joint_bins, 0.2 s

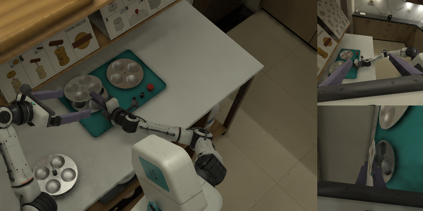R joints 27 39 -35 99 -9 -49 -31, 675 -307 834, 93 -13 -33, -33 4 -94, 16. L joints 105 3 -32 38 107 -104 153, 497 -48 1279, -20 -84 -50, -96 7 27, 128. Torso joints 281. Base. Camera -86 406 2466, 27 -45 -85, -77 -63 10

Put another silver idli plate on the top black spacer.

128 128 128 128 128 128 128 0 128 128 128 128 128 128 128 255 128 128 128 128
